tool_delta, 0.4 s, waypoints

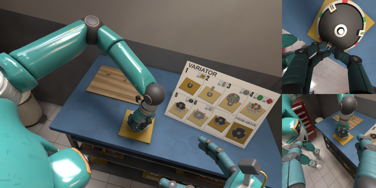R 158 357 119, -59 50 64, 76 5 65, 126, tips 0 -75 146, 12 74 147, -12 74 147. L 72 605 338, -10 99 4, 94 8 33, 0, tips 0 10 145, 12 -12 147, -12 -2 144. Base. Camera 687, 10 75 66, 99 -14 0

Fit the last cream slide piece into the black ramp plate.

R501500500500500500500 L499500500499499502509t500505500i500496500m500495500 B500500500
